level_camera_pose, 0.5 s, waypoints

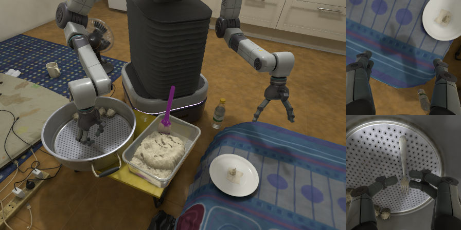R -285 684 581, -1 100 -3, -48 -3 -87, 21, tips 0 -20 129, 12 18 130, -12 18 130. L 454 621 671, 8 93 -37, -99 10 3, 126, tips 0 75 146, 12 -74 147, -12 -74 147. Camera 994, 3 68 73, 100 -5 0
R429671395499600497452497413021t500500500i500500500m500500500 L613655418508593463401510503126t500500500i500500500m500500500

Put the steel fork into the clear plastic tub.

R428685395498600497451496413021
